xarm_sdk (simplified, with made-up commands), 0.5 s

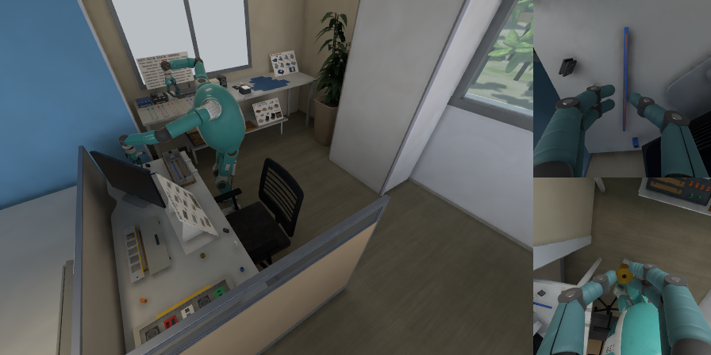R 279 -397 1100, 0 -1 -100, -86 -50 1, 14, tips 0 -15 145, 12 17 146, -12 15 146. L 598 206 835, 2 -5 -100, -2 100 -5, 20, tips 0 19 145, 12 -18 146, -12 -18 147. Base. Camera 72 1680 1815, -21 -72 -66, -95 30 -3
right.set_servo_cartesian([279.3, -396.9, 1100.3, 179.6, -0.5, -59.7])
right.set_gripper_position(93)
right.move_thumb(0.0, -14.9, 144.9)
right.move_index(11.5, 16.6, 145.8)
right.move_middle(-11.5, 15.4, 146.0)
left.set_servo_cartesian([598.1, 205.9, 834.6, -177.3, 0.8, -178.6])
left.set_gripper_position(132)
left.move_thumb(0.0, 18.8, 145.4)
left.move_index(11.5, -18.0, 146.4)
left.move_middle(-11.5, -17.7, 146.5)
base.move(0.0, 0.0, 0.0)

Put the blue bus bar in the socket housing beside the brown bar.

right.set_servo_cartesian([279.3, -396.6, 1100.4, 179.6, -0.5, -59.7])
right.set_gripper_position(0)
right.move_thumb(0.0, -4.0, 140.2)
right.move_index(11.5, 7.2, 142.8)
right.move_middle(-11.5, 7.6, 143.1)
left.set_servo_cartesian([599.1, 206.3, 808.5, -177.2, 0.5, -176.8])
left.set_gripper_position(129)
left.move_thumb(0.0, 18.3, 144.6)
left.move_index(11.5, -18.5, 146.4)
left.move_middle(-11.5, -17.1, 146.6)
base.move(-0.3, 0.1, 0.0)
